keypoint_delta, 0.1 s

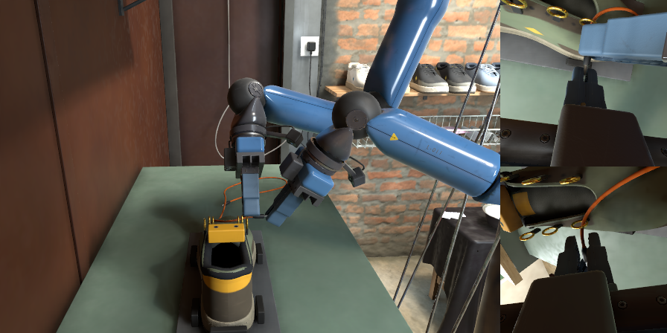R 2 318 657, 4 79 -61, -6 62 79, 13. L 46 326 653, -54 84 11, -7 -18 98, 3. Base. Camera 431, 0 34 94, 100 0 0

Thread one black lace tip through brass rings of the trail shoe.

R501502499499499499499499499 L500500500500501495500499504 B500500500
